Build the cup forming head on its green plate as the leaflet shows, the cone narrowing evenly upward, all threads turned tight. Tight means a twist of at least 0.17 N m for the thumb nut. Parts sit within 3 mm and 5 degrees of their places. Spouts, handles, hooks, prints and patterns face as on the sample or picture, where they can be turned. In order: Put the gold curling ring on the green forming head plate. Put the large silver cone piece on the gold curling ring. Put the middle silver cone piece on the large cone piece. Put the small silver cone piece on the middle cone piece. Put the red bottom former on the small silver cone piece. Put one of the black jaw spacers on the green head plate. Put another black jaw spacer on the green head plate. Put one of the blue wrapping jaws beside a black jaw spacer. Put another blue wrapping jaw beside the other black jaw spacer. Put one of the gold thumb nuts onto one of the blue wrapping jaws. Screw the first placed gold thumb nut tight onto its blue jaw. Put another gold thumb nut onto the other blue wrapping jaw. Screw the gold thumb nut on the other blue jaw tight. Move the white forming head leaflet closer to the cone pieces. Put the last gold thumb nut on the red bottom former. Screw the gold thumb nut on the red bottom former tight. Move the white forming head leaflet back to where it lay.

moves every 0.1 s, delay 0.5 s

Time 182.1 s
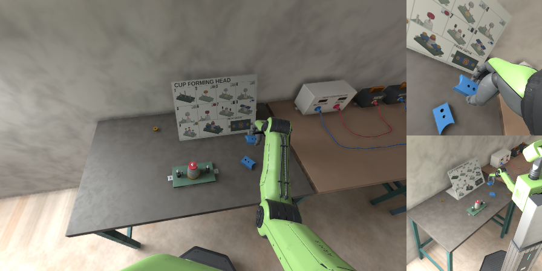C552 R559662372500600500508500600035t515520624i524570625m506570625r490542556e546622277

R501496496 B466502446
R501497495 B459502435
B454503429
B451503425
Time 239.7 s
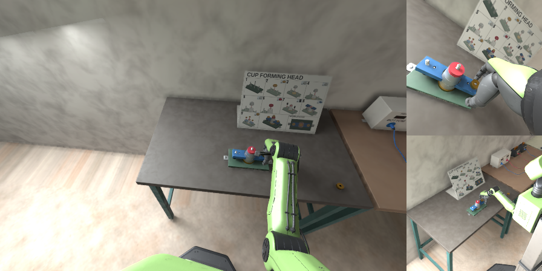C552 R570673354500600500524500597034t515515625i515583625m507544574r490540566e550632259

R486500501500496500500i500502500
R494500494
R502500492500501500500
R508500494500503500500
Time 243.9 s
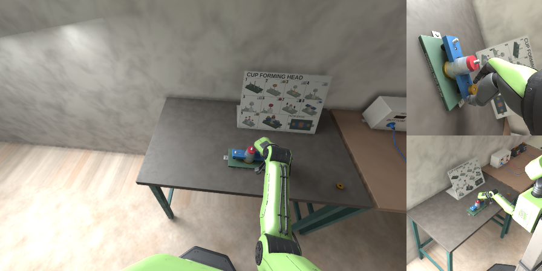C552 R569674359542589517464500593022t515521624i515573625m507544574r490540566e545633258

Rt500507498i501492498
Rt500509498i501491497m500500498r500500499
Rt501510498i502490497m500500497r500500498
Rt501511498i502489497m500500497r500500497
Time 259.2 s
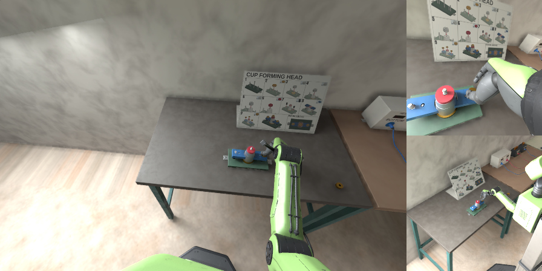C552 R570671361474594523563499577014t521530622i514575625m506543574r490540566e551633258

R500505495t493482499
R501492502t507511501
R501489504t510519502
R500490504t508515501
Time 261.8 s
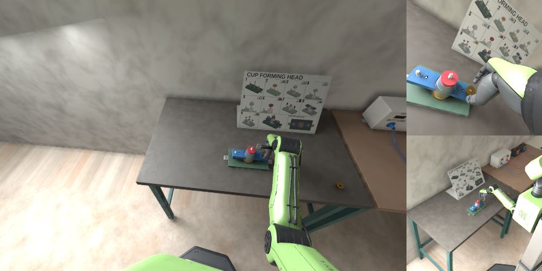C552 R570670359500600500523500597022t515521624i515574625m506543574r490540566e550630264

R498504499500487491500
R498504499501489492500
R498503499501492494500
R499502500501494496500
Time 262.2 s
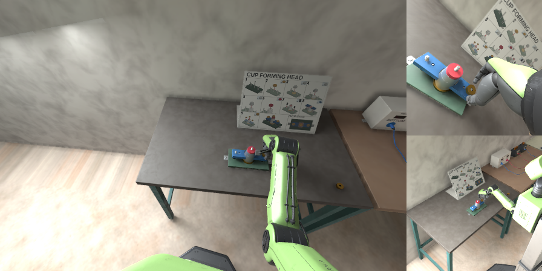C552 R570672359514599500502500600022t515521624i515574625m506543574r490540566e549630264

R500501500500497498500
R500501500
R500500500500500500500
hold
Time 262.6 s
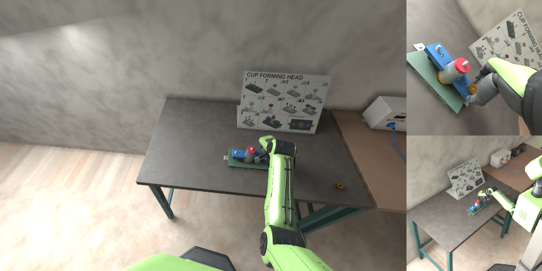C552 R569673359526597504486500599022t515521624i515574625m506543574r490540566e548631262

hold
hold
Rt500506500i500496500
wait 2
Rt500504500i500496500
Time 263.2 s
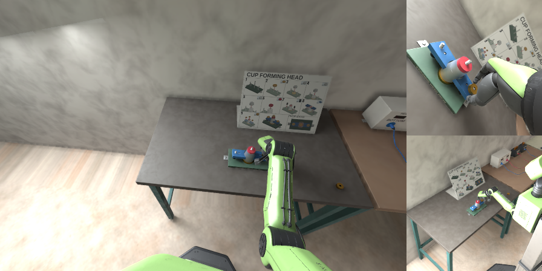C552 R569674359528596505483500599022t515521624i515574625m506543574r490540566e547631262

Rt500504500
Rt500499500i500496500
Rt500499500i500496500
Ri500496500
Rt501510498i501492498m500501499
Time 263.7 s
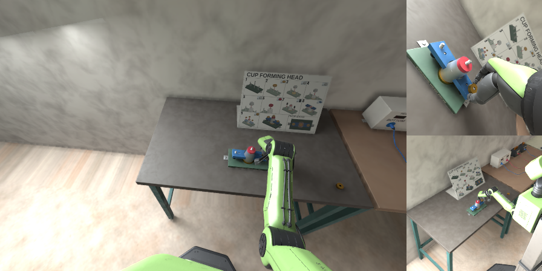C552 R569674359528596505483500599015t515527624i515570625m506543574r490540566e547631262

Rt502527491i504477491m500500497r500500498
Rt505540482i507464482m500500497r500500497
Rt505543479i508460479m500500497r500500497
Rm500500497r500500497
Rt505541479m500500497r500500497
Rm500500497r500500497
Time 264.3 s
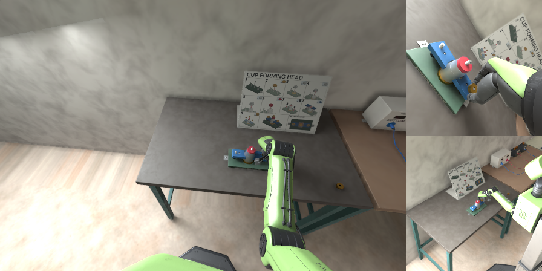C552 R570674359528596505483500599012t515528624i515566625m506543574r490540566e547631262

Ri508460478m500500497r500500497
hold
R500500501500501501500m500500497r500501497
R500500501499503503500
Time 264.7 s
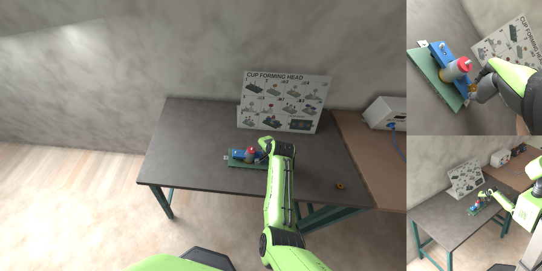C552 R570674359528596505483500599010t515530624i515567625m506543570r490540562e548631262

R500500501499506505500
R501500501499510507500m500501498r500501499
R501500501499512509500
R502500501499513509500
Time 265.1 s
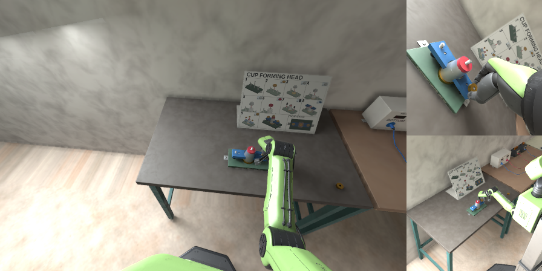C551 R569674359527596505484499599010t516530624i515567625m506543566r490540559e547631262

R502500501499511508500r500501499
R502500501499508506500
R501500501499505504500
Rt511541479i507461479
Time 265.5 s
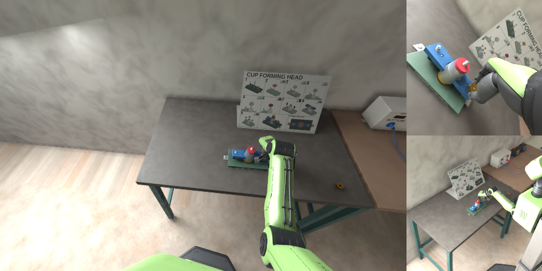C551 R569674359520598502494499600010t514530624i515566625m506544563r490542556e548631263

hold
hold
R501500501500502501500
R502500501500505503500t513541479
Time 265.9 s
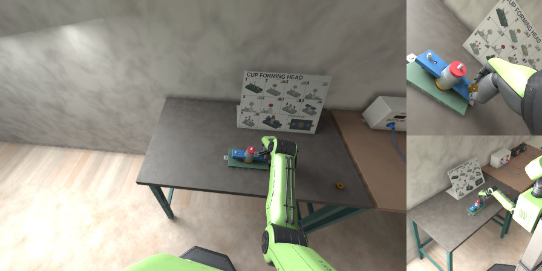C551 R569674359510600500508499600010t511530624i516566625m506545563r490543555e549630264

R502500500500508506500
R503500501500511507500
R503500500501513508500
R503499500501513508500t515541478i506463481
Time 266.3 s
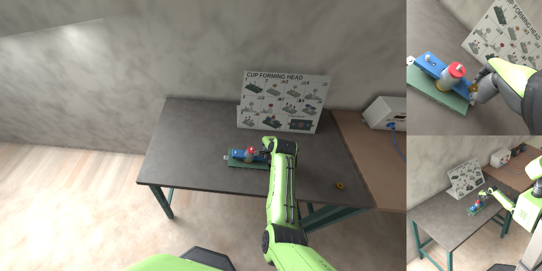C551 R569674359508600500510499599010t511530624i516566625m506545563r490543555e549630264

R503499500501510506500
R502499500501507504500
R502499500501504502500t518541478i506463481
hold
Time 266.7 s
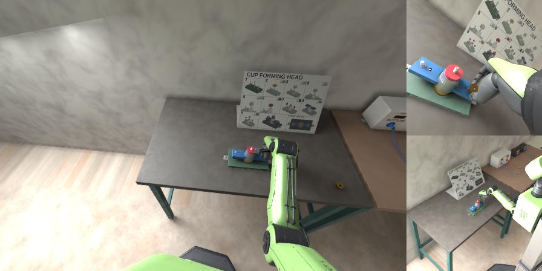C552 R569674359499600501524499597009t509530624i517564625m506545563r490543555e550630264

hold
R502500500501503501500t519541477i506464481
R502500500501505503500
R503500499502508505500t521542477
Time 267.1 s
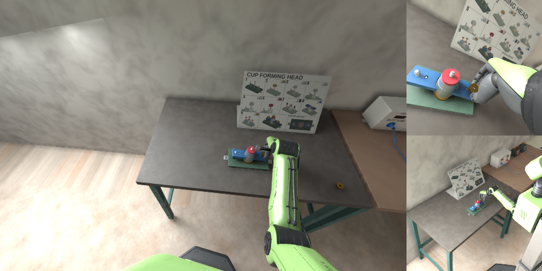C552 R569674359492600503534500594009t508531623i517564625m506545563r490543555e550631263

R503500499502509506500
R503500499503510506500
R503500499503510506500
R503500499503509505500
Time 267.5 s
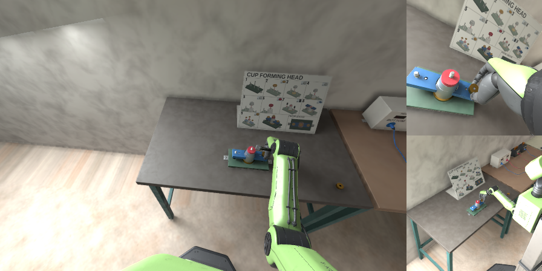C551 R569674359491599504536500593009t508531623i517564625m506545563r490543555e551631263

R503500499502507504500
hold
hold
hold
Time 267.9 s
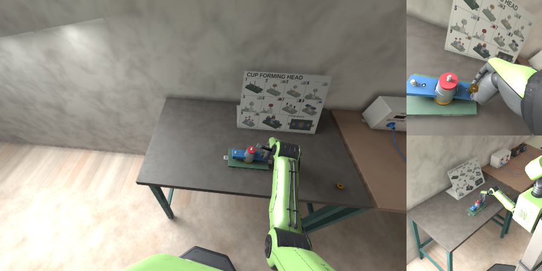C552 R569674359484598509547500588009t508531623i517564625m506545563r490543555e551631261

R503500499501503502500
R503500499502506503500
R504500498504509505500
R504501498505510506500
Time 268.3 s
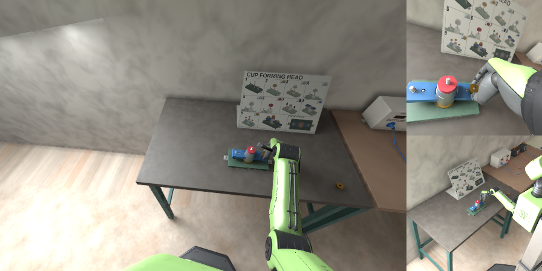C552 R569674359481597511552500586008t507531623i517564625m506545563r490543555e551632260

R504501498504509506500
R504501498503507504500
R504501498502505502500
Ri506462480
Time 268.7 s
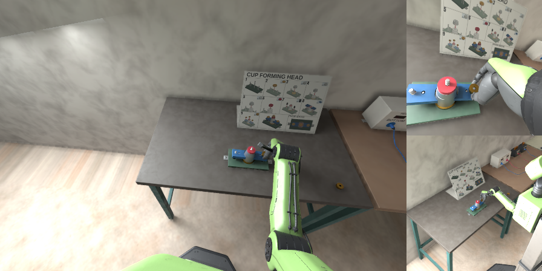C552 R569673359478596515556500583008t506532623i517565625m506545563r490543555e551632259

R504501499
hold
hold
Rt514521493i501479492
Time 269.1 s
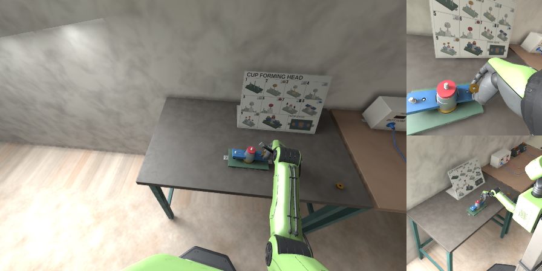C552 R569673359474594521563500577007t505533622i518565625m506545563r490543555e551633257

Rt499500500i501500500
Rt500499500i500501500
Rt501498500i501503500
R504501499501501500500t501497500i500503500
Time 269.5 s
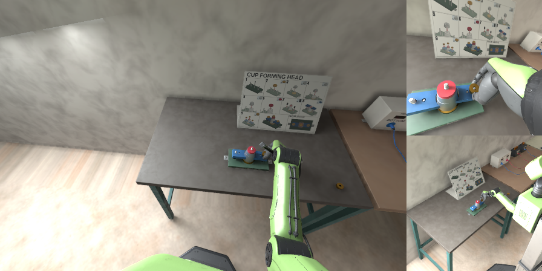C552 R569673359474594521563501577007t505533622i517565625m506545563r490543555e551633257

Rt503490500i499507500m500499503r500499503
Rt507489501m500499506r500498506
R500500500t509491502i498503500m500500506r500497506
Rt506498502i498499500m500500506r500499506
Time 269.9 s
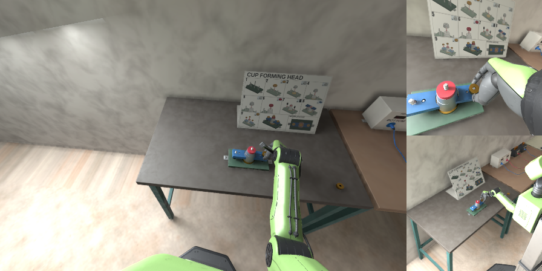C552 R570673359474594521564500577011t504530622i518568625m506545563r490543555e551633257

Rt503501501m500500505r500500505
Rm500500504
Rt501501500r500500502
Rm500500502
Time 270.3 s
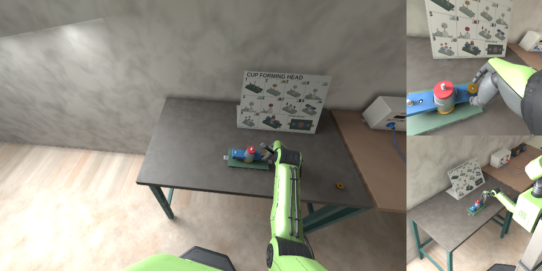C552 R570674359474594522565500576024t511520623i516574625m506544568r490541561e551633257

R500499500499499499500t501500500m500500501
R499498500499497498500
R499497501499494495500
R499496501498491493500
R499494501497489491500
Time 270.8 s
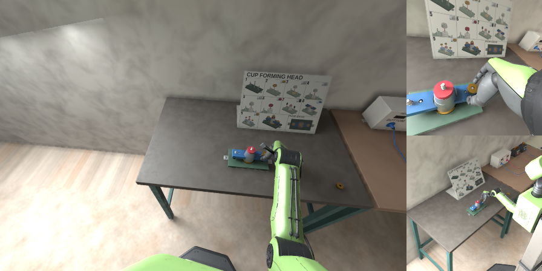C552 R570674359474594522565500576023t514520624i515573626m506544573r490540566e551633257

R498493501496487490500
R498493501495486490500
R498493501494485490500
R503494501493486490500
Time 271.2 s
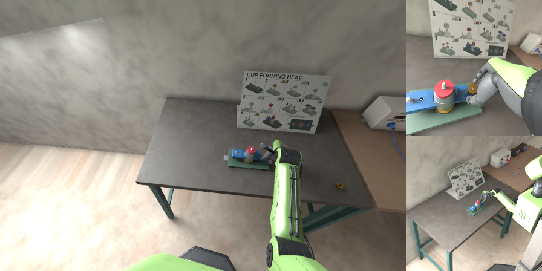C552 R570673359477595520560498580023t515520624i515573626m506543574r490540566e551633257

R510497499492488490500
R523503494492495493500
R538511489494506497500
R548516486496514500500
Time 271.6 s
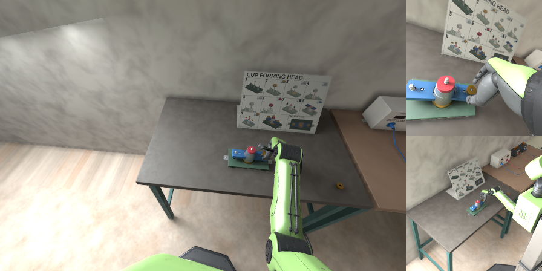C552 R570670359488599510543496590023t515520624i515573626m506543574r490540566e551632260

R552516484498517501500
R552514483498518500500
R552512481499518500500
R552509480499517500500
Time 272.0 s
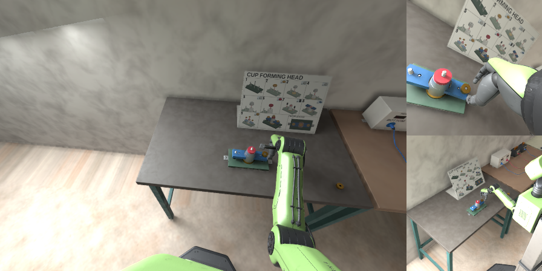C552 R577670357499600499532502595023t515520624i515573626m506543574r490540566e557630263

R553508478499517499500
R553505478500517499500
R552504477501517499500
R551501476501517498500
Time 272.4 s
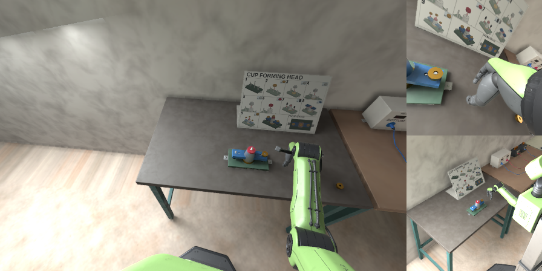C552 R595676351497600496551505586023t515520624i515573626m506543574r490540566e565628261

R551499475501517498500
R548498475502516498500
R543497477502514498500
R534497480501511498500
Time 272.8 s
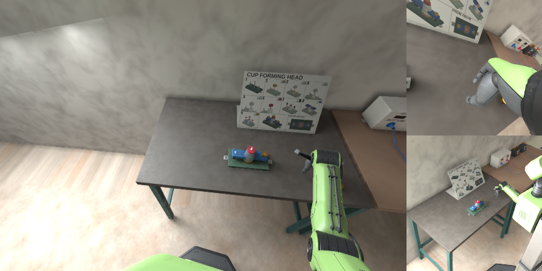C552 R619680342497600496573505568023t515520624i515573626m506543574r490540566e578625257

R525496485501508499500
R515497491501505499500
hold
hold
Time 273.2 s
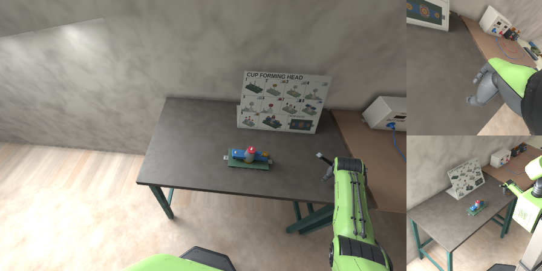C552 R639680332498600499587502550023t515520624i515573626m506543574r490540566e587621254

hold
R500500499
hold
hold
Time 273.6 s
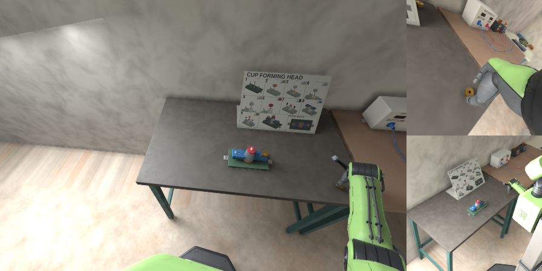C552 R649679327500600500592500540023t515520624i515573626m506543574r490540566e590619253

hold
R500508500500499500500t500499500i500501500
R500516499500497500500
R499520499500496500500
R500518499500497500500
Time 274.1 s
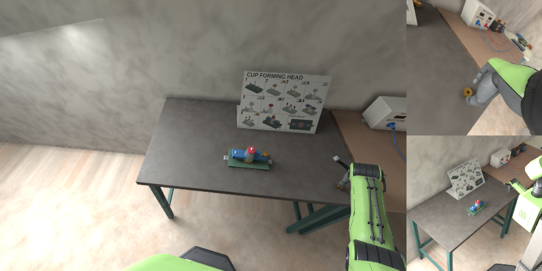C552 R649679327500600500592500540023t515520624i515573626m506543574r490540566e590619253

R500511500
R500504500500499500500
hold
hold
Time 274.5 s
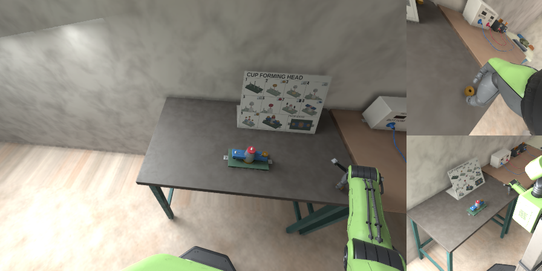C552 R649684327500600500590500543024t515520624i515574626m506543574r490540566e589619254

Rt500505500i500494500
hold
Ri500494500
Rt500504500i500494500
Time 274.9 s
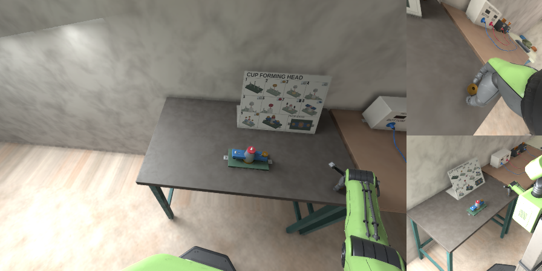C552 R649687327500600500589500545024t515520624i515574626m506543574r490540566e589619255

Ri500494500
Rt500504500i500494500
Rt500502500i500496499
Rt501509498i502490497m500500498r500500498
Rt502516496i503485495m500500497r500500497
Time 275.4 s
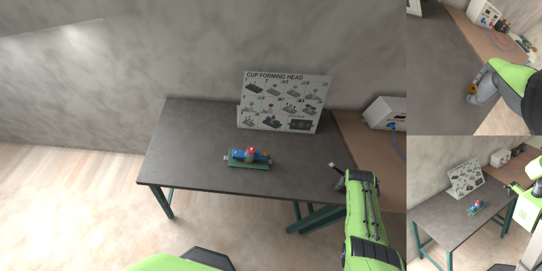C552 R649687327500600500589500545016t515524624i515568626m506543574r490540566e589619255

Rt502518495i503484495m500500497
Rt501519495i502483494m500500497r500500497
Rt501518495m500500497r500500497
Rm500500497
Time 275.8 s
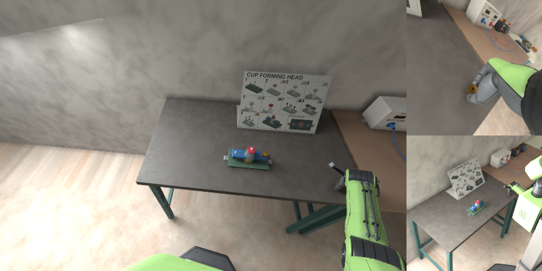C552 R649687327500600500589500545014t515525625i515565626m506543574r490540566e589619255

Rm500500497r500500497
hold
R500496500500501500500m500500497r500501497
R499489500500502500500
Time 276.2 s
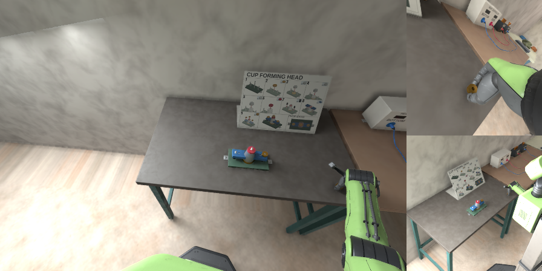C552 R649687327500600500589500545012t515527624i516564625m507544570r490540562e589619255

R493484504499500500500m500500497
R481483511499497501500m500501498r500501499
R468485518499492501500
R458489522498488501500
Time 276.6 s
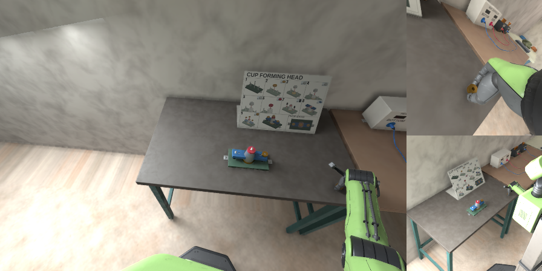C552 R649687327500600500589500545012t515527624i515563625m507544567r490540559e589619254

R452491523498486501500m500501499r500501499
R450491523498485502500
R450489521499485501500
R450487520499484501500
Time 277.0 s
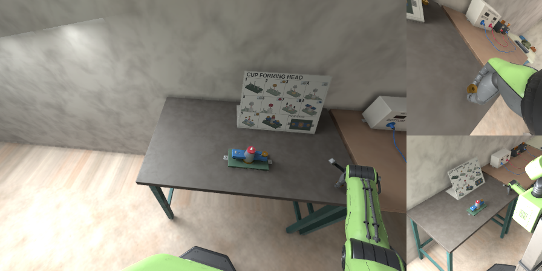C551 R644681330499600499589501546012t515527624i515563625m507544564r490542557e587621254

R449485517500484501500
R449483515500485501500
R449482513500485501500
R449480512501484500500
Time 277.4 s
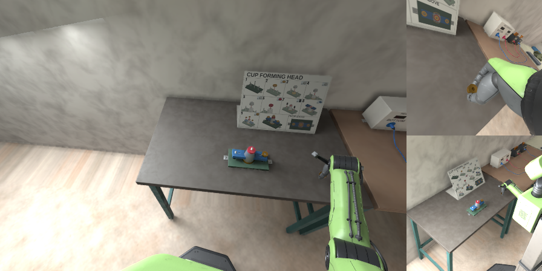C552 R625677338498600496577504563013t515527624i515563625m507546563r490543556e579625255

R450478509501484500500
R450476507502484500500
R454475504502485500500
R459476502502487500500
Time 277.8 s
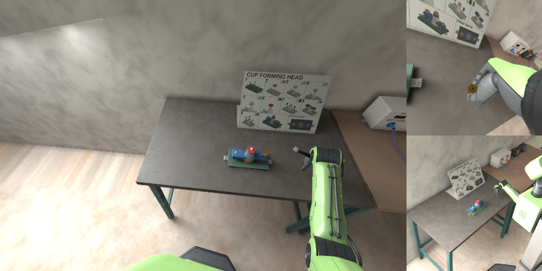C552 R604670344498600496562505579013t515527624i515563625m507546563r490543555e569629257

R467480501502489500500
R476486500501492500500
R485491500501495500500
hold
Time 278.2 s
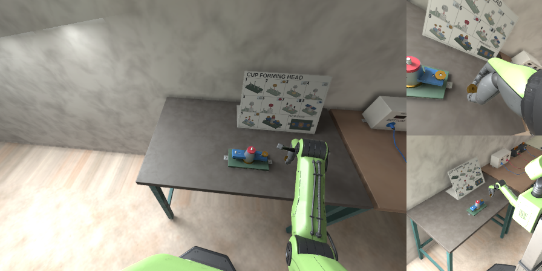C552 R584661348499600498542502591013t515527624i515563625m507546563r490543555e559632257

hold
hold
hold
hold
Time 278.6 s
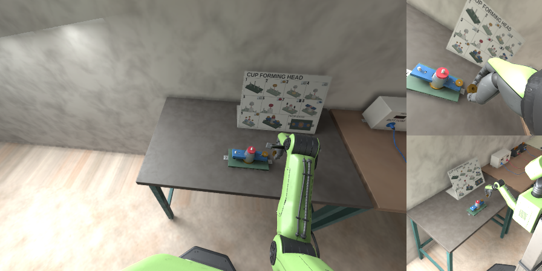C552 R573653348500600500529500596013t515527624i515563625m507546563r490543555e552632258

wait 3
B500500505
B500500518
R499500500 B500500537
R498500501 B500500553
B500500562
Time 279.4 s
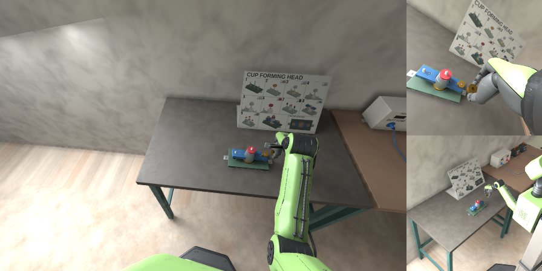C552 R572653348500600500528500596013t515527624i515563625m507546563r490543555e552632258

B500500562
B501500554
B501500539
B501500520
